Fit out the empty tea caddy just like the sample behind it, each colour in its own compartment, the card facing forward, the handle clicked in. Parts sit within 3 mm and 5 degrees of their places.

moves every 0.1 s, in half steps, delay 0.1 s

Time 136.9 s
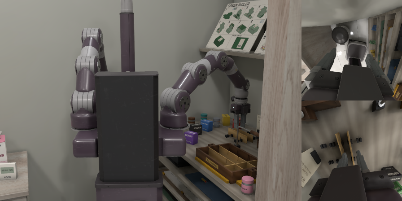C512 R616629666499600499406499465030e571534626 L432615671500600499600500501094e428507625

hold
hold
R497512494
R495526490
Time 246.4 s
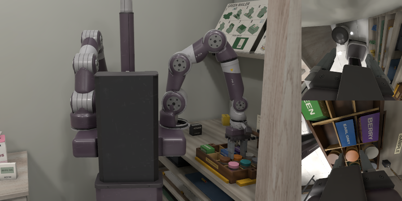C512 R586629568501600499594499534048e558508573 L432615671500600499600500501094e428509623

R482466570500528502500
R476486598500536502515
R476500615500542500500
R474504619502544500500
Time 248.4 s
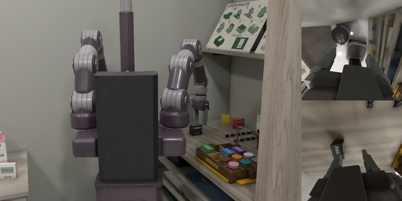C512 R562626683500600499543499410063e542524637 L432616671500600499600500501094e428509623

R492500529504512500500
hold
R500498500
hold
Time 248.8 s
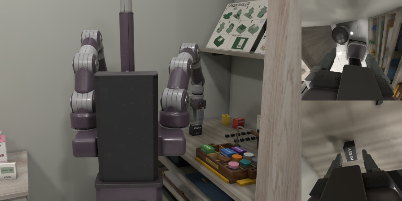C512 R561627689500600500536500407063e542525638 L432616671500600499600500501094e428509623

R498500500
R496508500
R492516501
R490526501
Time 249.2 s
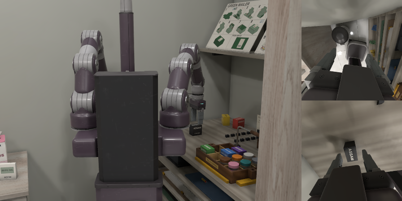C512 R561628689500600500536500407063e542526639 L431616671500600499600500501094e428509623

R492532501
R494526501
R498514500
R498506498
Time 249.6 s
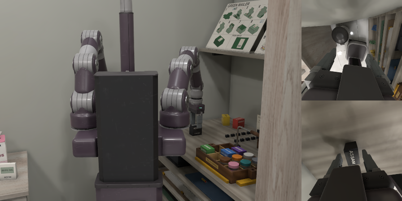C512 R560634690500600500536500407063e542530641 L432616671500600499600500501094e428509623

hold
hold
R500498498500500500474
hold
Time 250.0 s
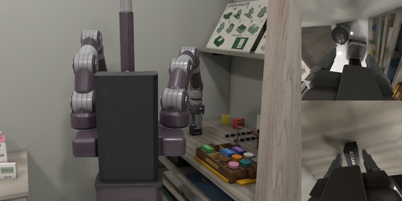C512 R560635690500600500536500407058e542530641 L432616671500600499600500501094e428509623

hold
R498498498500500500497
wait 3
R500480498
R500462496500498500500
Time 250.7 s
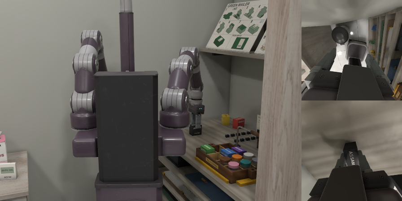C512 R560635690500600500536500407039e542530641 L432616671500600499600500501094e428509623

R501438490500496500500
R502424478500490500500
R506426451500476500500
R511440421500462500500
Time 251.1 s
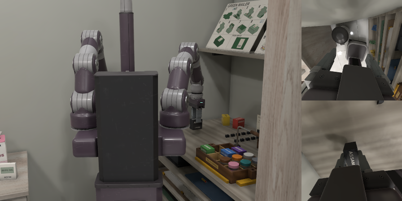C512 R560624688500600500539500408039e541523637 L432616671500600499600500501094e428509623

R515452398500450500500
R518460386498444500500
R518464382498442500500
R518466382498442500500
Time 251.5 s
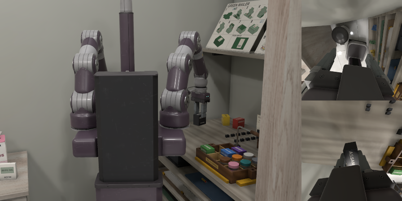C512 R563613669500600501567501426039e540510621 L432616671500600499600500501094e428509623

R518472380498442500500
R518482380498440500500
R518498380498440500500
R519512378496440500500
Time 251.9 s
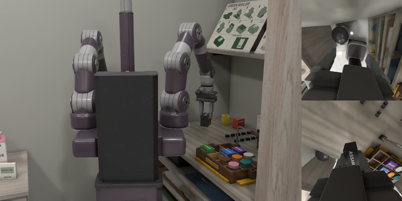C512 R567608645500600502591501459039e538501604 L431616671500600499600500501094e428509623

R519520378498440500500
R518522380498440500500
R518522382498442498500
R516522388498444498500
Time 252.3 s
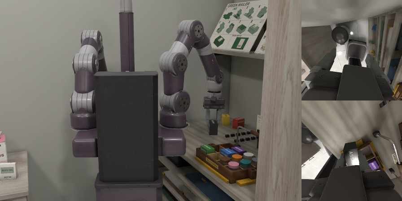C512 R571611621499600501600501501039e537499594 L432616671500600499600500501094e428509623

R512518411498456498500
R507512439498470500500
R503504468498484498500
hold
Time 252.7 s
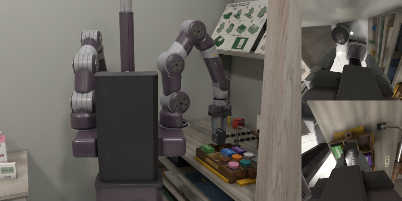C512 R574615603499600501595500532039e539500588 L432615671500600499600500501094e428509623

hold
R500500498498500500500
hold
hold
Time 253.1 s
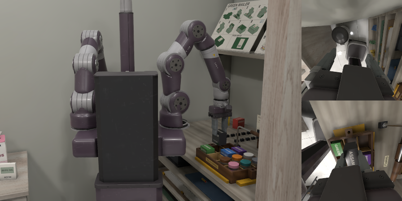C512 R574616601500600500594500534039e539500587 L431616671500600499600500501094e428509623

hold
hold
R498510500
R498524502502502498500
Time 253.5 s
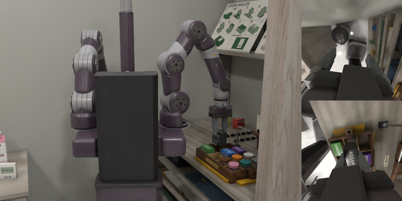C512 R574616601500600500594500534039e539500588 L432616671500600499600500501094e428509623

R498546502
R498560502e556528523 Le500502500
R498560500502500498500e556534523
R498550500e548530518
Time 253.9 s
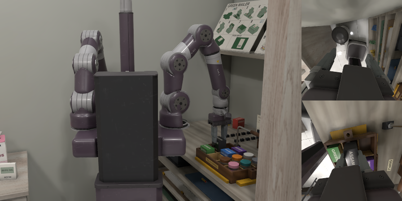C512 R574626602501600500594499534039e547504591 L431615671500600499600500501094e428509623

R498532498
R498514498500500500507
hold
hold
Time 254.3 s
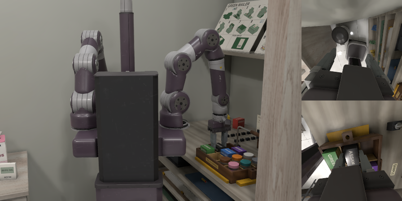C512 R574633602501600501594499533046e554508594 L432615671500600499600500501094e428509623

hold
R500500500
hold
hold
hold
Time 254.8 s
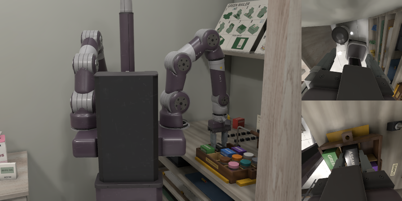C512 R574633602501600501594499534046e554509594 L432616671500600499600500501094e428509623

R498480498
R500462500
R504450518502506498500
R510450541504514496500
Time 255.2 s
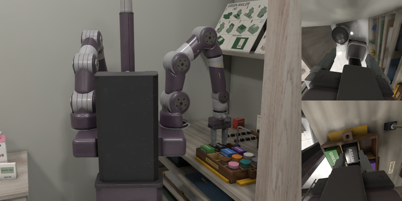C512 R574628603501600501594498533046e551506593 L432616671500600499600500501094e428509623

R521466576507524491500
R531488604511532489518
R535500619513536489500
R535504623513538489500
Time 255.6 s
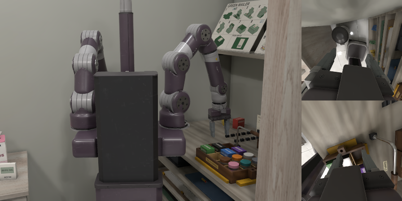C512 R579622620508600505598491515064e546504596 L431615671500600499600500501094e428509623

R535504625515538489500
R533504626517538488500
R533502626519538488500
R535502623519538488500
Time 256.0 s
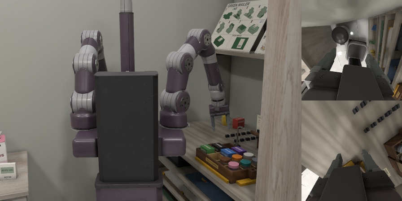C512 R586623646518598511598483487064e548509609 L432616671500600499600500501094e428509623

R543502621521536490500
R552504616521536492500
R566504611523536492500
R575502606523536492500
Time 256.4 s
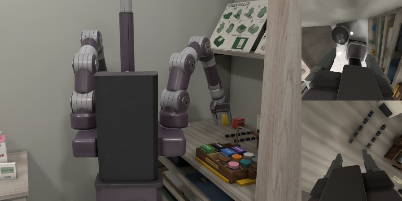C512 R596624671528594517589481459064e551517621 L432616671500600499600500501094e428509623

R579502602523536492500
R579500604525536492500
R579502604525534492500
R579502604526534494500
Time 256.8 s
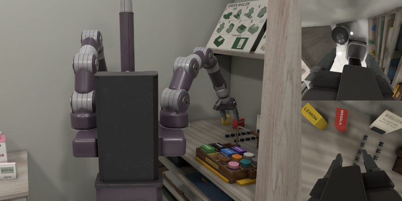C512 R612624692538590523575486435064e557530631 L432616671500600499600500501094e428509623

R579502600528532494500
R575500596528530494500
R559500575522524494500
R541500551516516497500
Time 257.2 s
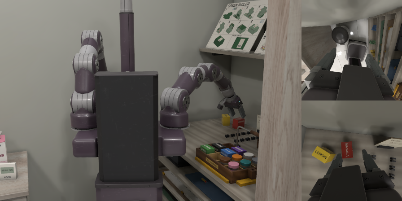C512 R628625712546584529558496419064e563550641 L432616671500600499600500501094e428509623

R520498524510508497500
hold
hold
hold
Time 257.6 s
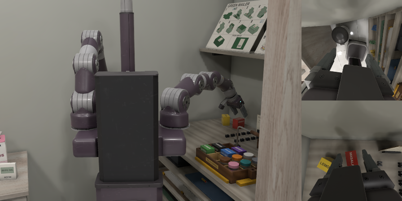C512 R632625717548582530554500416064e565561644 L432616671500600499600500501094e428509622

R500498498
hold
R498502498
R494508499
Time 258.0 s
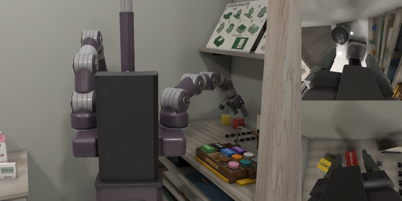C512 R632625717549582531554500416064e565561644 L432616671500600499600500501094e428509623

R490520501
R490528501
R492528501
R494518499502500500500
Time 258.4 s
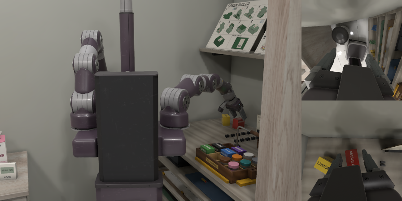C512 R631630718549582531554500416064e564564645 L432616671500600499600500501094e428509623

R496508496
R498500496
hold
hold
R498498498500500500474
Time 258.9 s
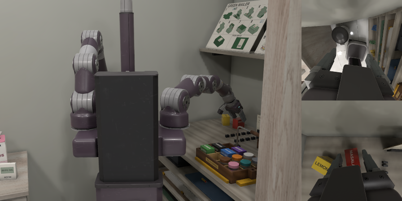C512 R630632718549582531554500416064e564565645 L432616671500600499600500501094e428509623

hold
hold
R498496496500500500497
hold
hold
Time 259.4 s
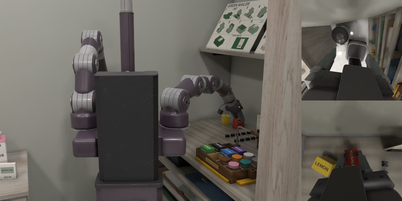C512 R630633718548582531554500416039e564565645 L432616671500600499600500501094e428509623

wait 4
R496496496
hold
hold
hold
